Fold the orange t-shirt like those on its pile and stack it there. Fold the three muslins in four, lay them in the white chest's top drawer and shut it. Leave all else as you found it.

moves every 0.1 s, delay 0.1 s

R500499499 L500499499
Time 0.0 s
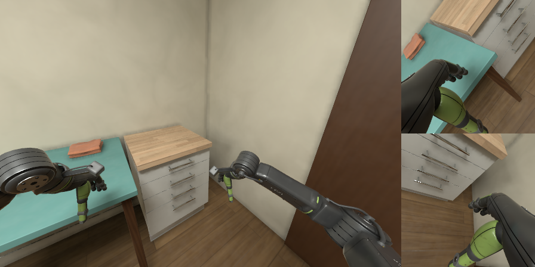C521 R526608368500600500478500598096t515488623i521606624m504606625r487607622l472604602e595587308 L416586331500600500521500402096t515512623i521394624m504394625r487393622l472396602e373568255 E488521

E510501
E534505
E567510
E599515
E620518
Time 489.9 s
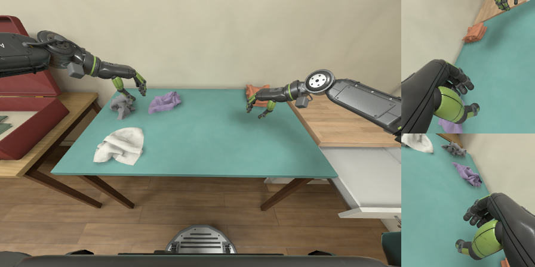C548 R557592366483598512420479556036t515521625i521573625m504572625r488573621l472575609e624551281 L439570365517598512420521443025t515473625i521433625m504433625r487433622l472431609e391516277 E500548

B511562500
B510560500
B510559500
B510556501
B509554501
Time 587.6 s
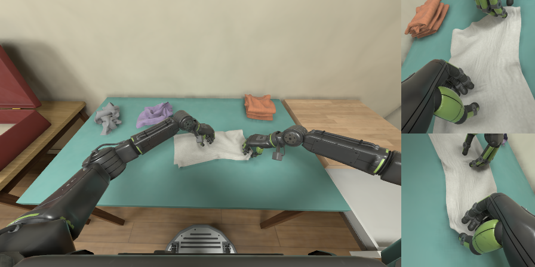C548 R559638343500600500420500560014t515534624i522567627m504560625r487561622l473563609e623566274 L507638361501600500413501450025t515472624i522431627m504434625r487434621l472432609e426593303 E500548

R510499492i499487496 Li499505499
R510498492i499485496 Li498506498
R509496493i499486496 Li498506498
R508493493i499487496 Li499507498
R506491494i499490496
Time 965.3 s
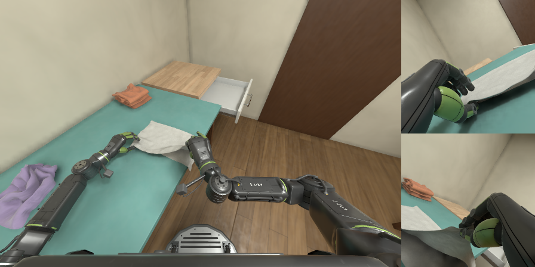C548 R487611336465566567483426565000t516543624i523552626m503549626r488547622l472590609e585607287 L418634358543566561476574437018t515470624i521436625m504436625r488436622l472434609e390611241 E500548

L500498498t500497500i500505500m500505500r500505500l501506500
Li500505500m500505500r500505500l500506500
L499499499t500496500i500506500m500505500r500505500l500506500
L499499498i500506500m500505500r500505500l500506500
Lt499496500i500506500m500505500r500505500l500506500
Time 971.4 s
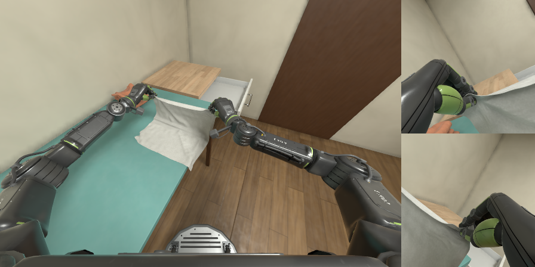C548 R512597377465563569485423562000t516543624i523552626m503549626r488547622l472590609e600588292 L438597409536563569484577438000t514460625i522451625m504452626r488453622l472451610e394585289 E500548

R493497479 L494498484500502500500
R491497477e499501500 L493498481500502500500
R490499477499500499500 L492498480499502500500
R491500477498500499500 L492499480498502500500
R491501477497500500500 L492500480498502501500
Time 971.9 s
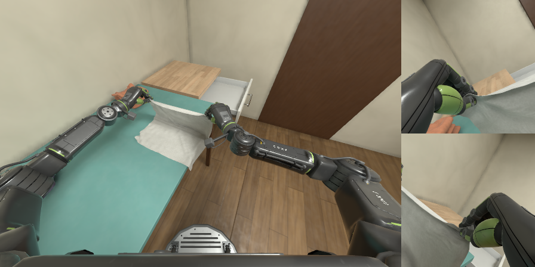C548 R507596366465564568484424563000t516543624i523552626m503549626r488547622l472590609e600589291 L434597400538564567481576438000t514460625i522451625m504452626r488453622l472451610e388585282 E500548

R491502477 L492502479498502501500e488498484
R491503477 L492502479499502500500e490502483
R491505478 L492504479500502500500e493508482
R491508478 L492508479500502500500e496512481
R492510479 L492510479500502500500e498514481
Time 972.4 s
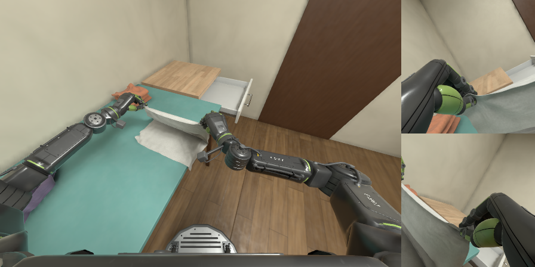C548 R502599354465566567484425565000t516543624i523552626m503549626r488547622l472590609e598594290 L429599389540566564479575437000t514460625i522451625m504452626r488453622l472451610e381585272 E500548

R492512480 L492511480500502500500e499514481
R492513480 L493513481e500514482
R493514481 L493514482500501500500e501514483
R494515482 L494515483e502515483
R493516483 L494515483500501500500e504515484
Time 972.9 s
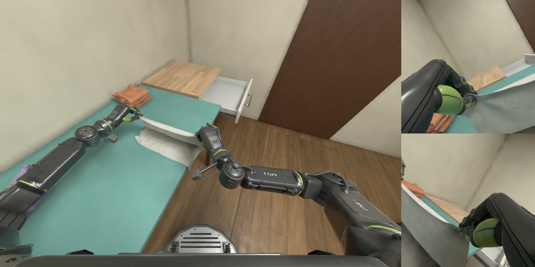C548 R497607344465566567484425565000t516543624i523552626m503549626r488547622l472590609e595601287 L425607379542566563477575437000t514460625i522451625m504452626r488453622l472451610e380592262 E500548

R494517484 L494517484500501500500e505515484
R495518485 L495518485500501500500e506515486
R495520486 L495519486500501500500e507515487
R495520487 L495520487e508514488
R495520487 L496520488500501500500
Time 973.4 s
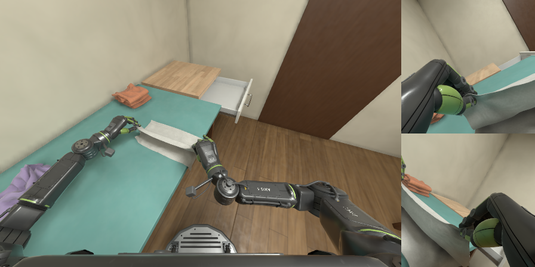C548 R494617336465566567484425565000t516543624i523552626m503549626r488547622l472590609e592608282 L421617371543565562476575438000t514460625i522451625m504452626r488453622l472451610e383600253 E500548

R496521488e495508493 L497520489
R497518490 L497518491
R498513494 L498514493
R499508496 L500508496
hold
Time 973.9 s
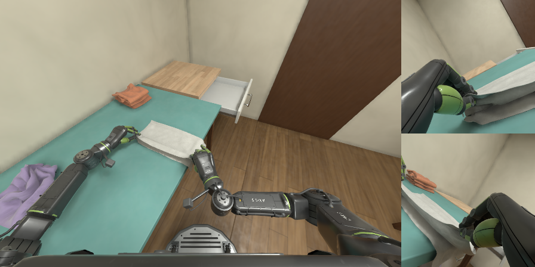C548 R491627331465566567484425565000t516543624i523552626m503549626r488547622l472590609e589612278 L419628366543565562476575438000t514460625i522451625m504452626r488453622l472451610e388607248 E500548

R501500499 L501499499
hold
hold
hold
R502492501 L502492501
R503485504 L503484503
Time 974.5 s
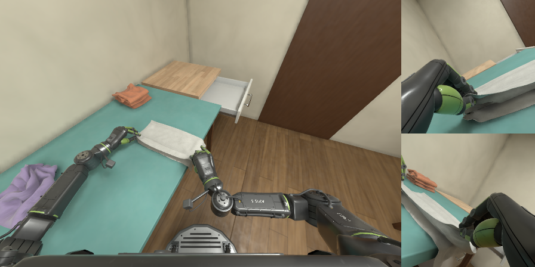C548 R491628331465566567484426565000t516543624i523552626m503549626r488547622l472590609e589613277 L419628366543565562476575438000t514460625i522451625m504452626r488453622l472451610e388608248 E500548

R504479507500500499500 L504478506
R505475508 L505474508500500501500
R506474510e505487513 L506473510
R507475512 L507473512500499500500
R507476513 L507475513
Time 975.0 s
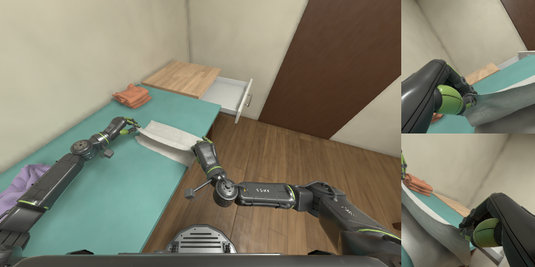C548 R493615336466566567483426565000t516543624i523552626m503549626r488547622l472590609e591608282 L421616371543566562475574438000t514460625i522451625m504452626r488453622l472451610e383601252 E500548

R508476514 L508475513500499500500
R508477516 L508476515e491478518
R509478517 L509477518500498500500e494478521
R510480519 L509480519e498481521
R511482520 L510482520501498500500
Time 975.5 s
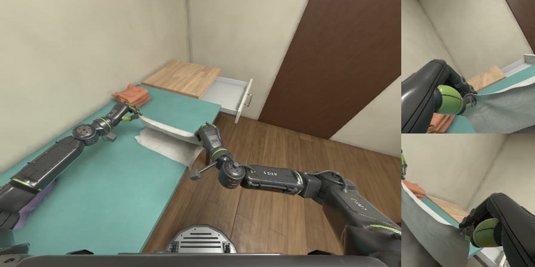C548 R497604344466566567483426565000t516543624i523552626m503549626r488547622l472590609e594601287 L425604379542566562477574437000t514460625i522451625m504452626r488453622l472451610e379590261 E500548

R511487521 L511486521501498500500
R511490522e508486506 L512489522501498500500
R512492523e508486505 L512491523
R512493524e507489503 L513493524501498500500
R513494525501500501500e506491502 L513494524
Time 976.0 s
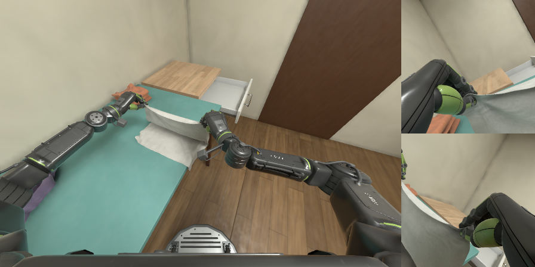C548 R503598358466566567483426565000t516543624i523552626m503549626r488547622l472590609e598593291 L431598393540566564479575437000t514460625i522451625m504452626r488453622l472451610e381584274 E500548

R513496525e505492502 L513496524501498500500
R513498525502500500500e503494502 L512498524501498500500
R513500525e502496501 L512500523501498500500
R513503525e500498501 L511503522501498500500
R512505525501500501500e499500501 L510505522502497500500
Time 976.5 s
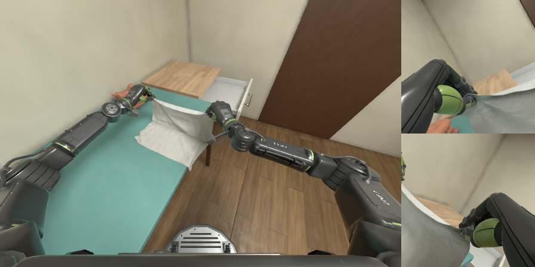C548 R509597372465565568483424563000t516543624i523552626m503548626r488547622l472590609e600589291 L438597406538565566481576437000t514460625i522451625m504452626r488453622l472451610e391584286 E500548

R511510522e497503501 L509510520
R509513517e496505500 L508513516
R504512507e495507499 L504512506
R499507496e497506498 L499507496
R493501482e500505496 L493500483500500500500
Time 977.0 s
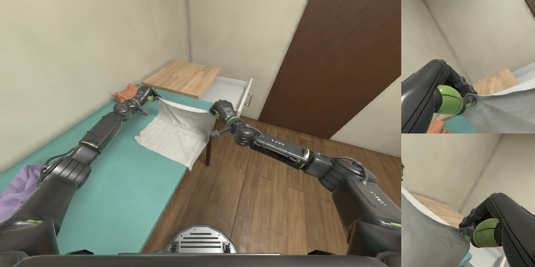C548 R513603381465564568484424563000t516543624i523552626m503548626r488547622l472590609e599590291 L441603414536564568483576438000t514460625i522451625m504452626r488453622l472451610e404591293 E500548

R488496472e501505496 L488495473500501500500
R487496469e500505496 L487495470500502500500
R488499471e499505497 L490498473499502500500
R490499474498500499500 L491498475498502500500
R490500474497500499500 L491499476498502501500
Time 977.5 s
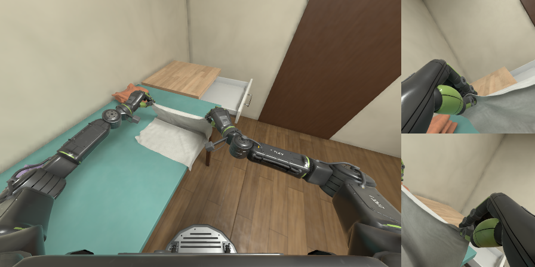C548 R507603367465564568484424563000t516543624i523552626m503548626r488547622l472590609e600593289 L435603402538564567481576438000t514460625i522451625m504452626r488453622l472451610e392590283 E500548

R489500474 L491499475498502501500
R489501473 L491500475499503500500
R490504474 L490504475
R490509475e494510496 L490508475500502500500
R490511476 L490510476500502500500
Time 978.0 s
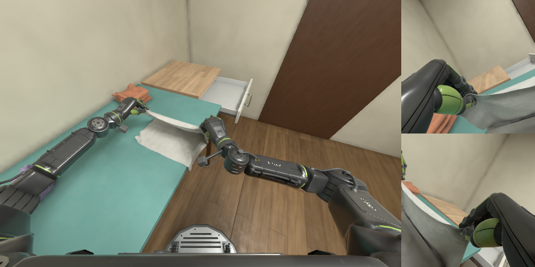C548 R501605353466566567483426565000t516543624i523552626m503548626r488547622l472590609e598598287 L429605388540566564478574437000t514460625i522451625m504452626r488453622l472451610e383590271 E500548

R490512477 L491512477500503500500
R491514478 L491514478
R492515479 L492515479500502500500
R494513484 L494513484
R496509490 L496509490
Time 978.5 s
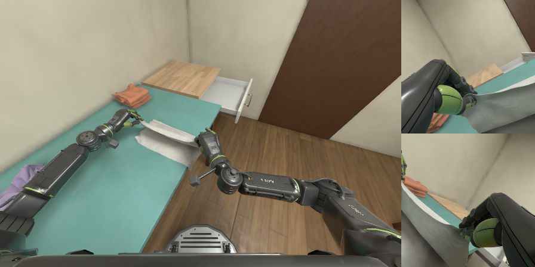C548 R496612342465566567483426565000t516543624i523552626m503548626r488547622l472590609e594605283 L424613376542566562476574437000t514460625i522451625m504452626r488453622l472451610e383597259 E500548

R498505495 L498504495
hold
R501500499
hold
hold
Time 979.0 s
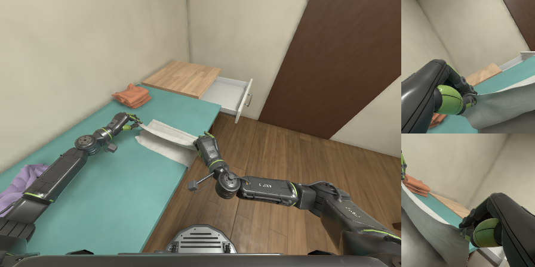C548 R495615340465566567483426565000t516543624i523552626m503548626r488547622l472590609e593607281 L423615375542566562476574438000t514460625i522451625m504452626r488453622l472451610e384600256 E500548

hold
hold
hold
hold
hold
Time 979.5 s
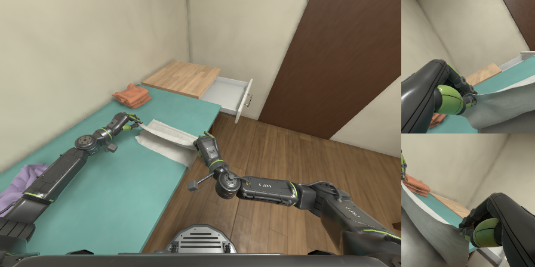C548 R495615340465566567483426565000t516543624i523552626m503548626r488547622l472590609e593607281 L423615375542566562476574437000t514460625i522451625m504452626r488453622l472451610e384600256 E500548

hold
hold
R500500495e499500502 L500500496e497497498
R498502491e498502500 L498502492500501500500e497498494
R497505488e496506496 L497505488e500503490
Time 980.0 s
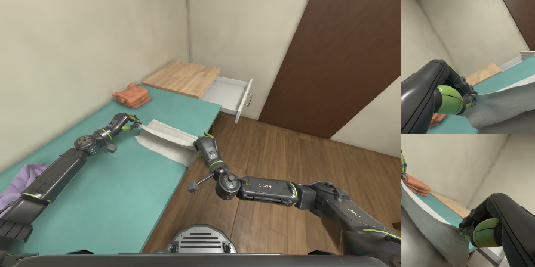C548 R495615339465566567483426565000t516543624i523552626m503548626r488547622l472590609e593607282 L423615374542566562476574437000t514460625i522451625m504452626r488453622l472451610e383599256 E500548

R495507485e495508494 L496506486
R495508484499501501500e494508494 L496508486
R496508486e494508493 L495508487
R496510487500500500500 L496509488
R496511487 L497510489
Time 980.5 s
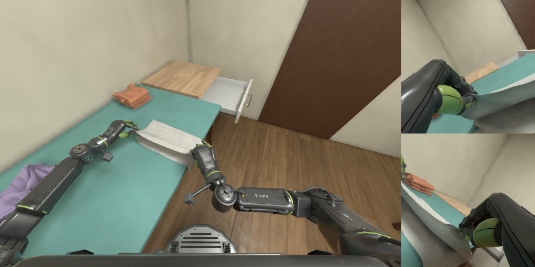C548 R492620332465566566484426565000t516543624i523552626m503548626r488547622l472590609e590611279 L420620367543566562476574438000t514460625i522451625m504452626r488453622l472451610e383602249 E500548

R496512487 L496511489
R496513488 L496512489499501500500
R496513489 L497513490
R496513490 L497513490500500500500
R497514491 L497514490
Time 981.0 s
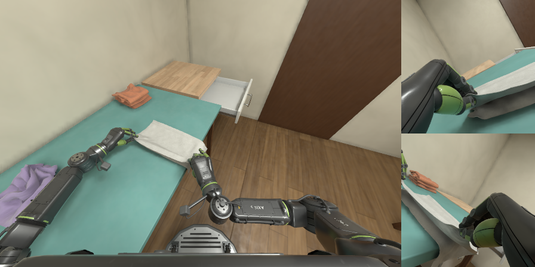C548 R489627326466566567484426565000t516543624i523552626m503548626r488547622l472590609e588616274 L417627362543566561475574437000t514460625i522451625m504452626r488453622l472451610e386606244 E500548

R497514491e497504496 L497513492
R498511494 L498511494
R499507496 L499508496
L500503498
hold
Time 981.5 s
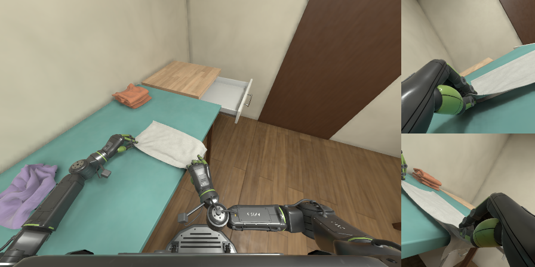C548 R488634323466566567484426565000t516543624i523552626m503548626r488547622l472590609e586618271 L416634358543566561476574437000t514460625i522451625m504452626r488453622l472451610e389610241 E500548

R501499500
hold
hold
hold
hold
R501499500
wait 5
Rt500512495i498491497m501498498r499503500l500497501 Lt502485494i498508497m500503498r499497500l500498500
Rt499499498i499504500m501508499r499509501l501489502 Lt501498498i499496500m500492500r500493500l499491501
Rt499486500i499512500m500516500r499520502l501485501 Lt501511499i499486501m500480502r500483500l499479501
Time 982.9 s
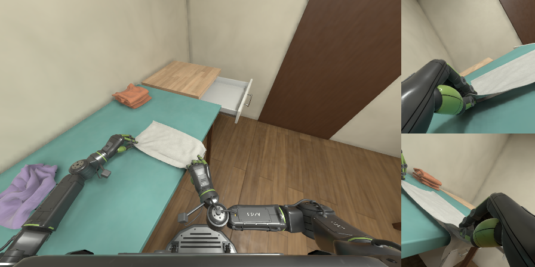C548 R488633323466566567484426565000t516543624i522553627m503549626r488548621l472589609e586618271 L416633358543566561476574437000t514460625i521450625m504452626r487452622l472450610e390610241 E500548

Rt499483500i499514499m501514500r499517500l501487500 Lt501514500i500482500m500485500r500480501l500482500
Rt500484501i499509498m501513500 Lt501515500i500483499m500488499r500486500l501489499
Rt500492501i499507499m501506500r501505499l499497500 Lt500507500i500491499m500495498l501496499
Rt500498500i500503500l500496499
L501499500
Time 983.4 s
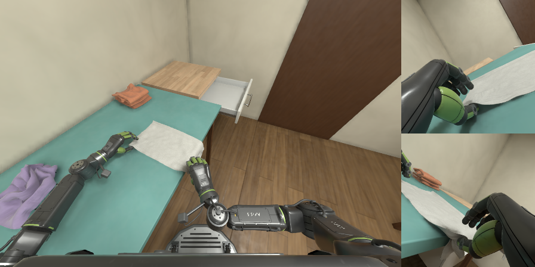C548 R488633323466566567484426565026t515525625i521566625m504567625r487567622l472573610e586618271 L416633358543566561476574437026t515473624i521432625m504433625r487432622l472431610e389610241 E500548

Lt500502501i500501500
hold
hold
hold
hold
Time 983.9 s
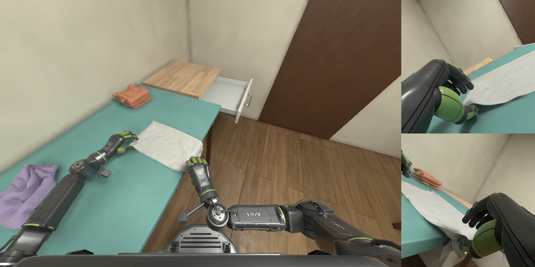C548 R488633323466566567484426565026t515526624i521567626m504567625r488568622l473570609e586618271 L416633359543566561476574437026t515473624i521433625m504432625r487432622l472430610e389610241 E500548

hold
Lt499502500
hold
hold
Lt499503500
hold
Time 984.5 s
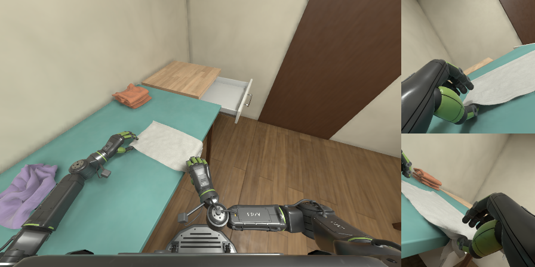C548 R488633323466566567484426565026t515526624i521567626m504567625r488568622l473570609e586618271 L416633359543566561476574437026t515473624i521433625m504432625r487432622l472430610e389610241 E500548

R501500498 L500499498
R501500495 L498499495
R502499490 L497498491
R503499486 L496498487
R504499484 L495497484t500503501
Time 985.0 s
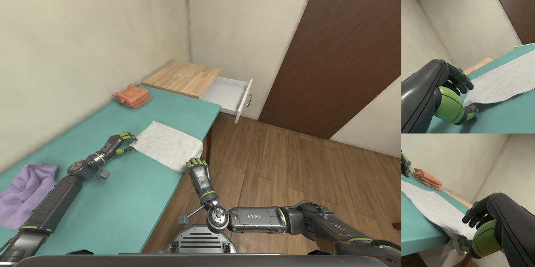C548 R488634321466566567484426565026t515526624i521567626m504567625r488568622l473570609e586619270 L415633356543566561476574437026t515474624i521433625m504432625r487432622l472430610e389609239 E500548

R504498484 L495496484
R504498484e502501495 L496495486t500501501e494494487
R503497484 L496492487t500498500
R503495487 L496490488
R503495490 L497491491
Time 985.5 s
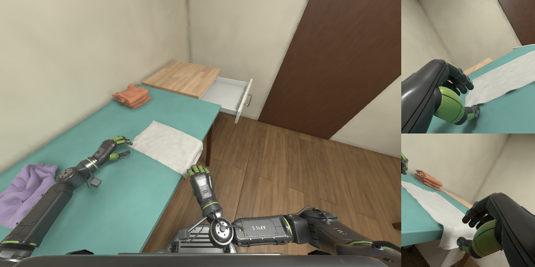C548 R490633312466566567484426565026t515526624i521567626m504567625r488568622l473570609e588620266 L412631349543566561476574437029t515476625i521433625m504432625r487432622l472430610e387607231 E500548

R503496494 L499494495
R502499497
hold
hold
R500499500
